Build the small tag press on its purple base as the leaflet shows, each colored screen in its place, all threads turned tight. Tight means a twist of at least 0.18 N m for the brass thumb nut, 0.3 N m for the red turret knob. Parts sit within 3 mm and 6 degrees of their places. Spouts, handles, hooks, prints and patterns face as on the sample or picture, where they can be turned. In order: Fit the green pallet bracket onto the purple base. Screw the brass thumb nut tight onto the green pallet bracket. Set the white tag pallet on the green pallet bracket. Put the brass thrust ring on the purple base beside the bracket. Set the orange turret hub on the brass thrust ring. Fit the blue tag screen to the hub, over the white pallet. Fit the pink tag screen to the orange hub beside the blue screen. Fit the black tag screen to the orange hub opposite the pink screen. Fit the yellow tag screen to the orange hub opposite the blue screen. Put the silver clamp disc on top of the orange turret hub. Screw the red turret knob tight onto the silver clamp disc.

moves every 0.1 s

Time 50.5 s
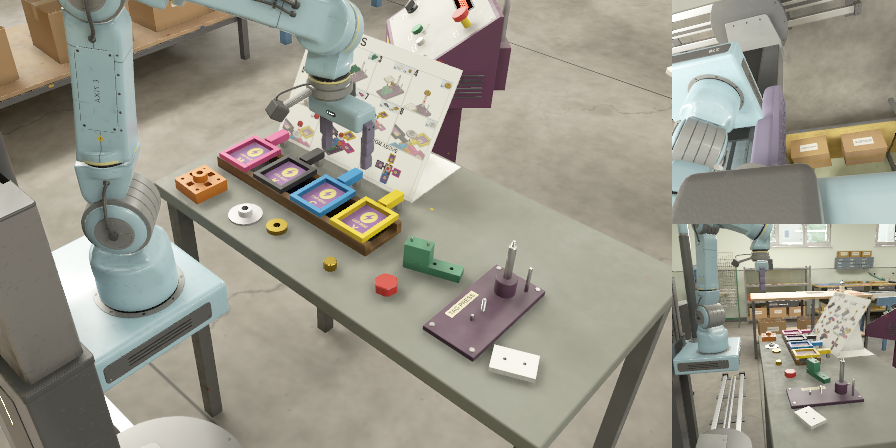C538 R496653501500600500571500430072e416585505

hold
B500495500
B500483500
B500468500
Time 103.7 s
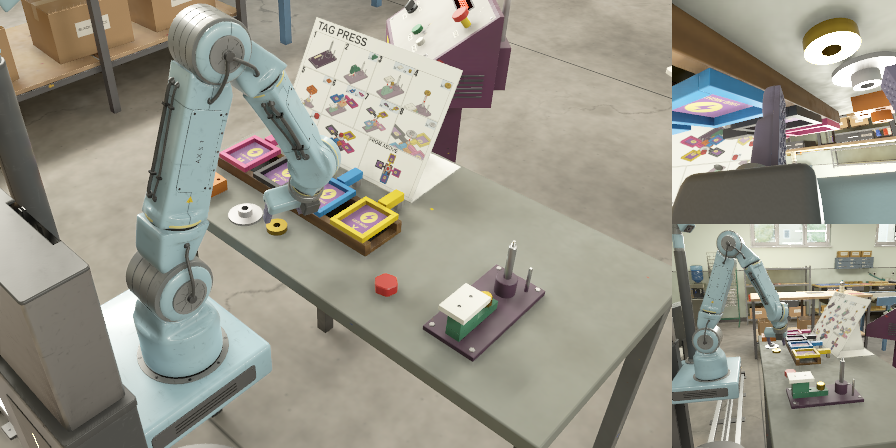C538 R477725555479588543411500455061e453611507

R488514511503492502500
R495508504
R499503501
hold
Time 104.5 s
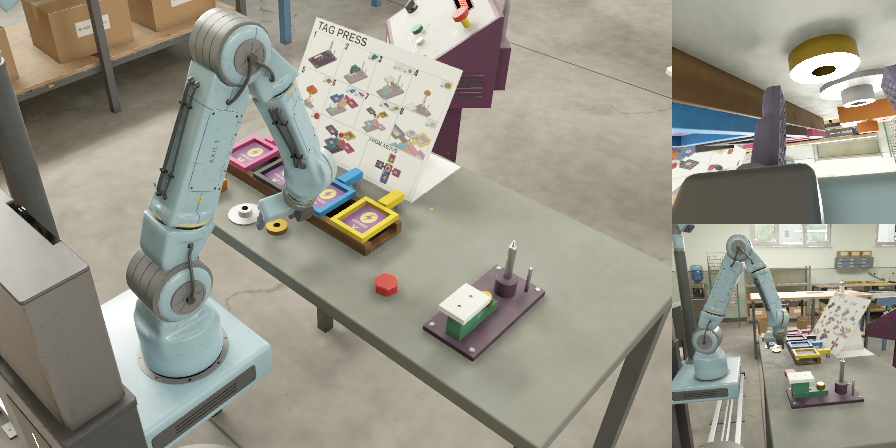C538 R474732558474586544414500449061e460614512

R497512498
R498507499
hold
R499500500
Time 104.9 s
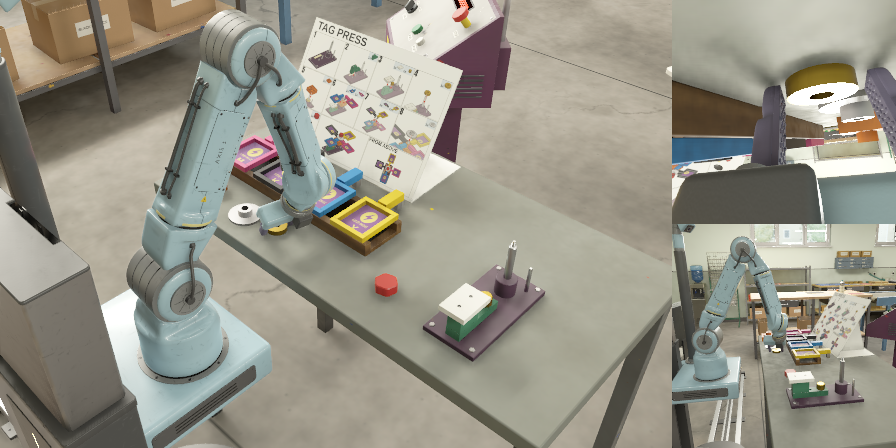C538 R473735557474586544414500449051e462616514

R500500500500500500482
R500500500
hold
hold
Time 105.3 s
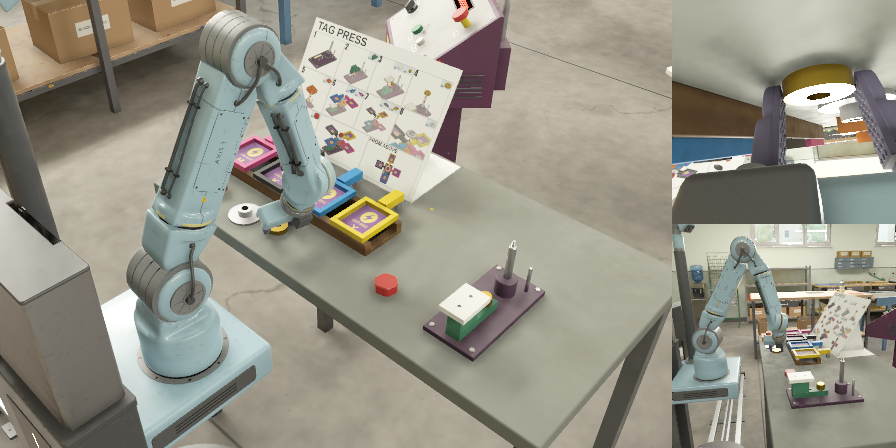C538 R473735557474586544414500449044e462616514

hold
hold
R501491500
R504482498500502500500
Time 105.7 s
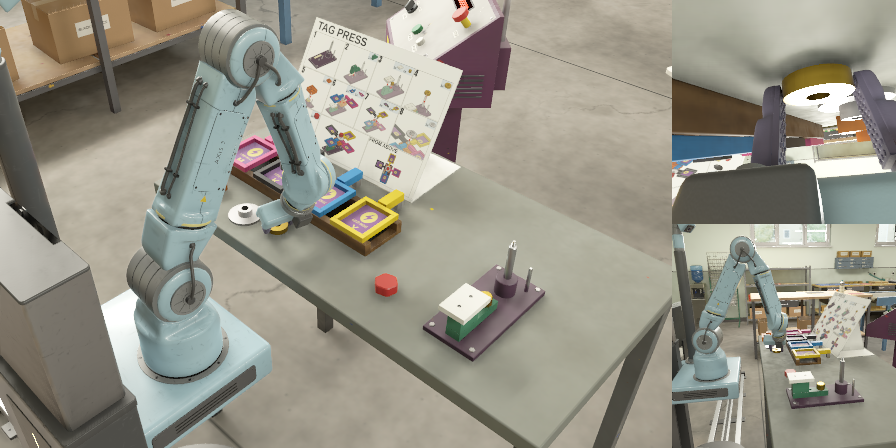C538 R473734558474586544414500449043e461615513

R516476491500506500500
R531473485500510500500
R540476481500512500500
R543480479500512500500
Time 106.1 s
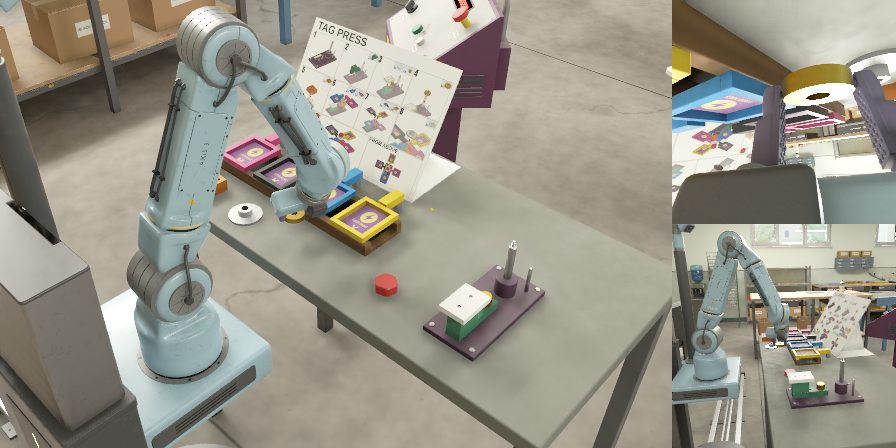C538 R485723552480586547408500461043e455611505

R545484478500512500500
R545486477500512500500
R546486477500512500500
R546486477500511500500
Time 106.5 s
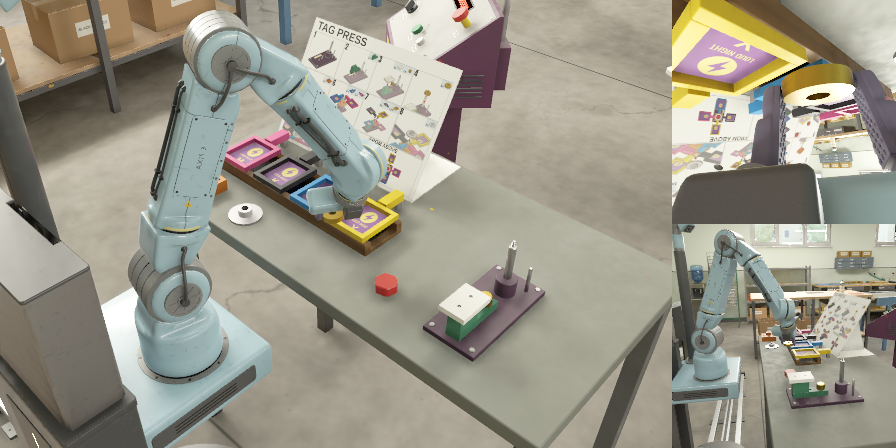C538 R502717542488586550403500476043e458611500

R546486477500511500500
R547486477500512500500
R546486477500512499500
R546486477500512499500
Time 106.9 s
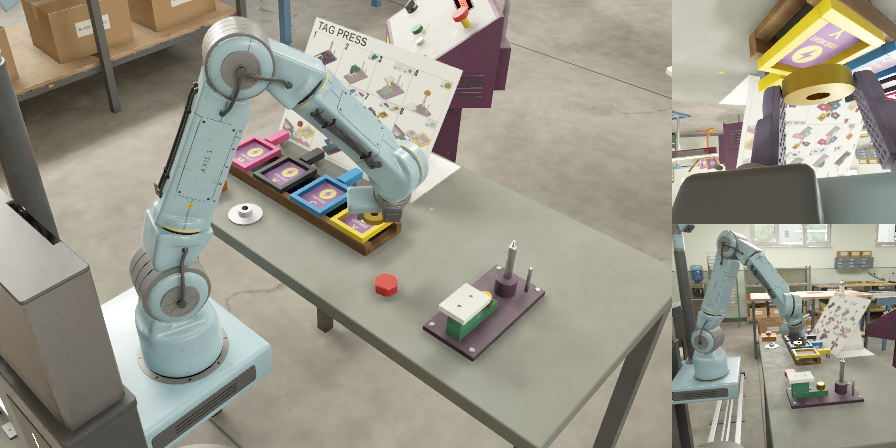C538 R525710531498586551400500496043e464613499

R545486477500512500500
R545486478500512500500
R546486476500512500500
R546486477500512499500
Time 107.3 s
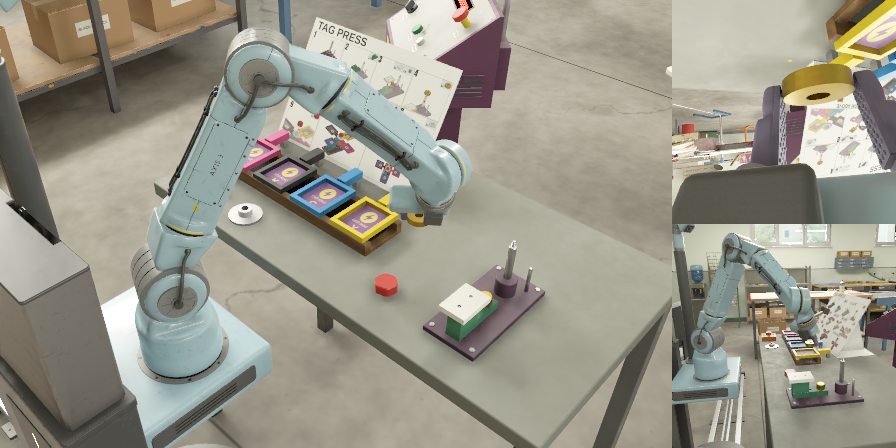C538 R545704520507586550401500514043e472616498

R546486477500512499500
R545486476500512500500
R545488477501511500500
R545490477500512499500
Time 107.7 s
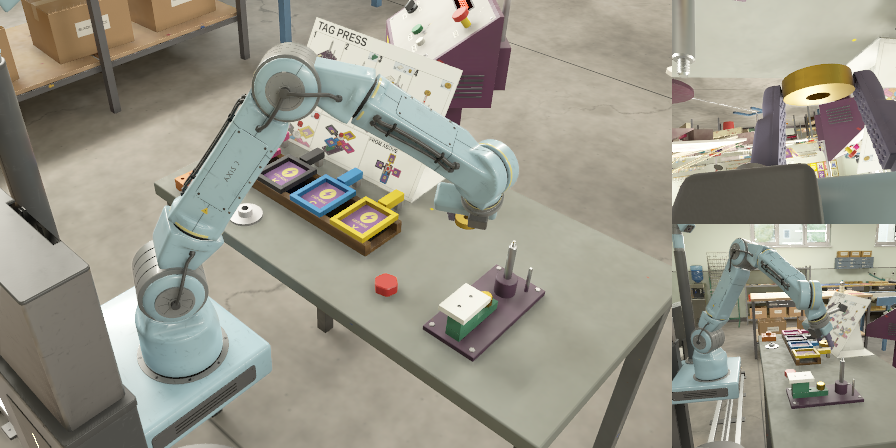C538 R566698510516586549405499532043e483622497

R543494478500512499500
R540499480500512499500
R527507486500509500500
R513513494500505500500
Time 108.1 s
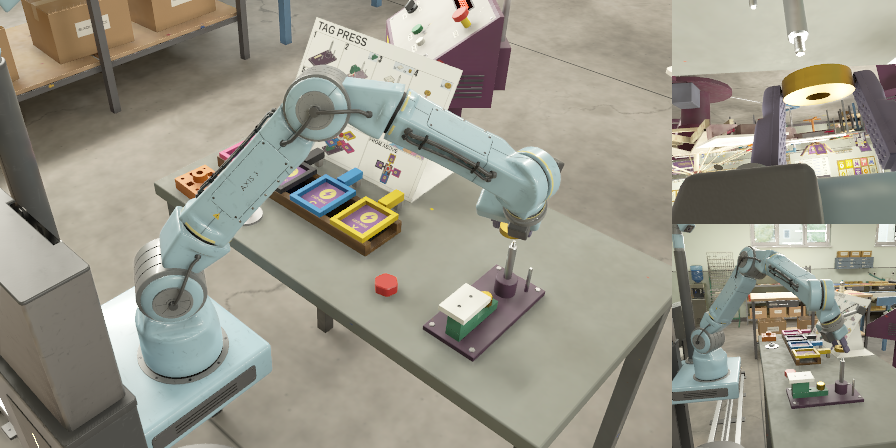C538 R582698501524586545412500547043e493630496

R504509498500502499500
hold
hold
hold
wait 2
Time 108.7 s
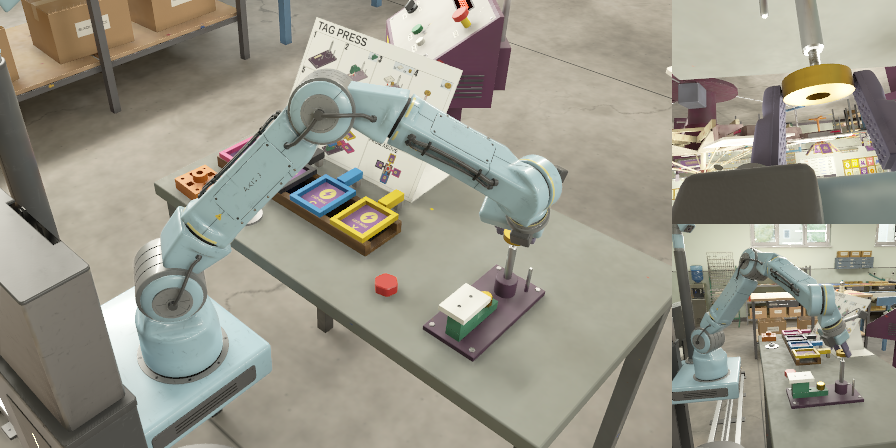C538 R583700500525586544413501549043e494631496

R499500500
R499500501
hold
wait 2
R500504499
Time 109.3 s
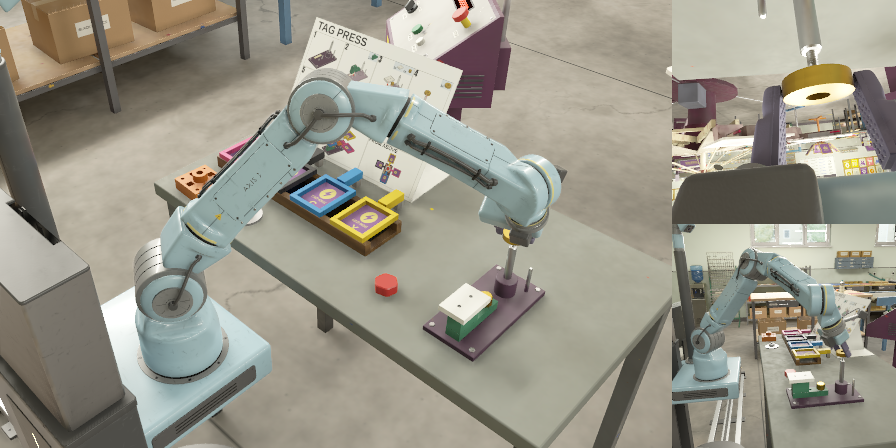C538 R583700501525586544413501549043e494631497

R500508499500501501500
R500513500
R500516500
R500520500
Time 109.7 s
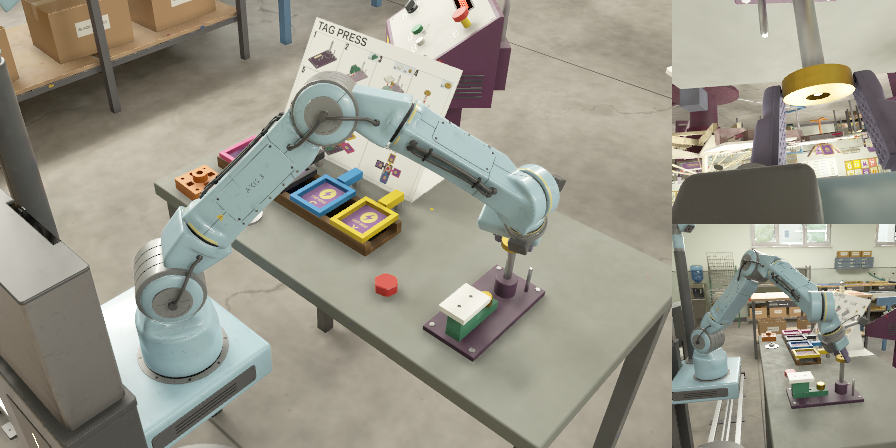C538 R583705500525586544413500549043e496632497

R499522500
R500524500
R500524500
R500523500
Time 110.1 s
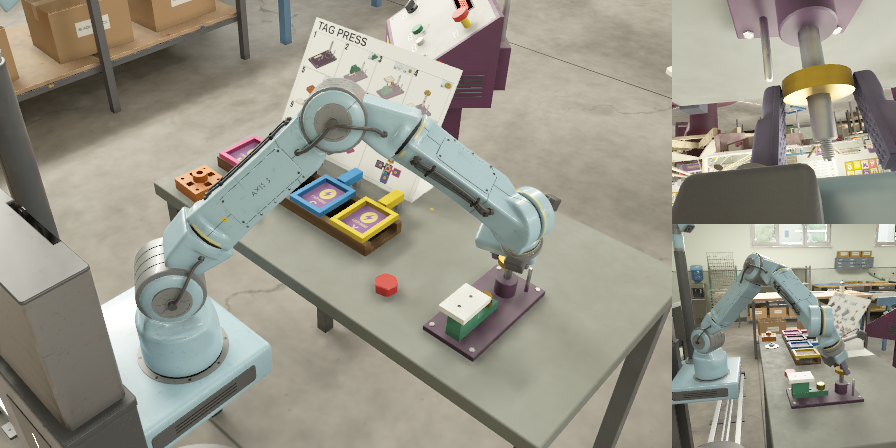C538 R583715500525586544413500549043e499635497

R499522500
R500517500
R500509500
R499504500
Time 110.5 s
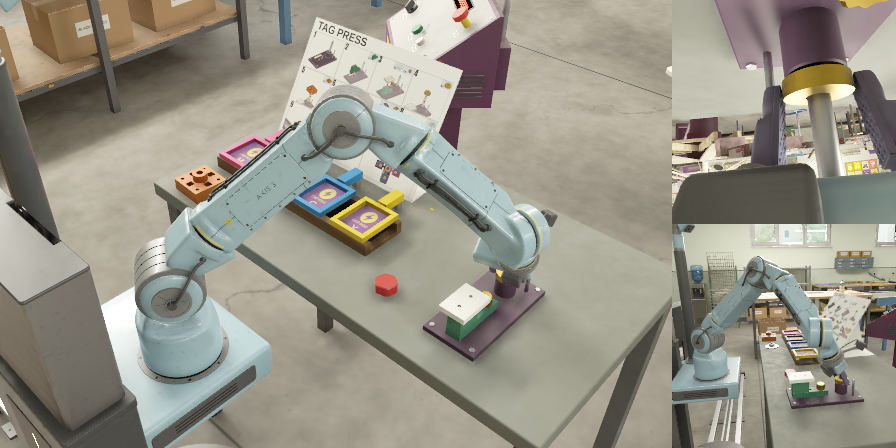C538 R583723500525586544413500550043e502638497

hold
R500500500
hold
R500500500500500500510
R500500500500500500509
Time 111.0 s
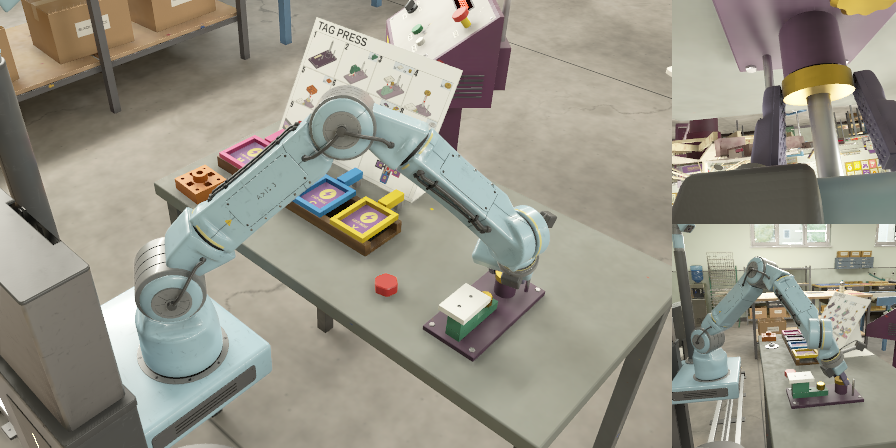C538 R582724500525586544413500549044e502638497

hold
hold
hold
hold
R501492499
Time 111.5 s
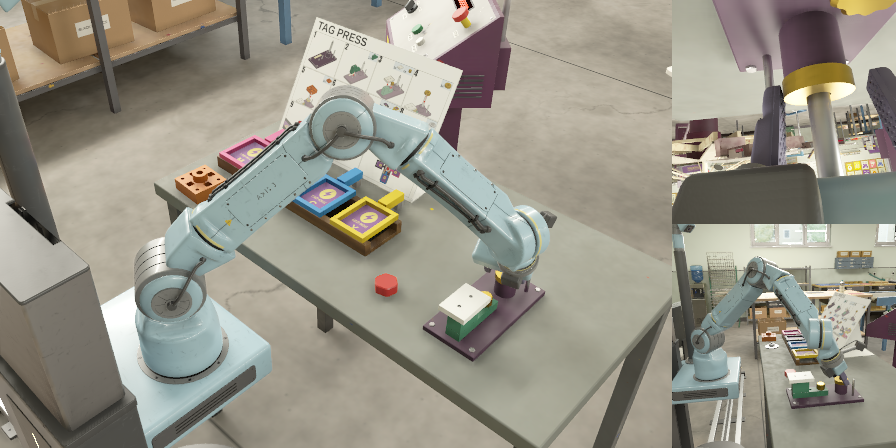C538 R582724500525586544413500549053e502638497

R502481499
R500467499499499500500
R498457501499498501500
R494450503498497501500
